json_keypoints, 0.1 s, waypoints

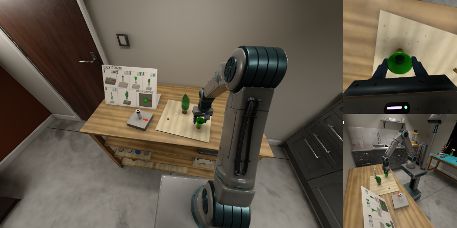R 510 15 892, 0 0 -100, -17 99 0, 58. Camera 2 157 1520, 66 6 -75, 9 -100 0
{"arm": {"points": [509.7, 15.4, 1012.5, 516.7, -23.3, 892.5, 503.6, 53.7, 892.4]}}

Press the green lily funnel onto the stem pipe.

{"arm": {"points": [509.6, 16.1, 1024.3, 515.6, -17.4, 904.6, 504.9, 47.9, 904.1]}}
